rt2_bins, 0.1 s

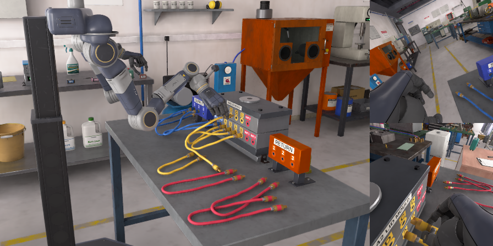R 581 -189 1007, 47 2 -88, 5 -100 0, 4, tips 18 33 124, 17 59 126, 6 45 63, -10 42 56, -22 42 50. L 395 453 1105, 37 -20 -91, -93 -17 -34, 19, tips 15 -23 124, 15 -71 125, 6 -43 74, -10 -40 66, -21 -39 60. Base. Camera -101 -1489 1445, 34 89 -31, 93 -36 0

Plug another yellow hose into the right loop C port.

0 130 128 125 128 128 128 255 128 128 128 128 128 128 128 128 128 128 128 128 128 128 128 128 128 128 128 128 128 203 128 128 128 128 128 128 128 128 128 128 128 128 128 128 128 128 128 128
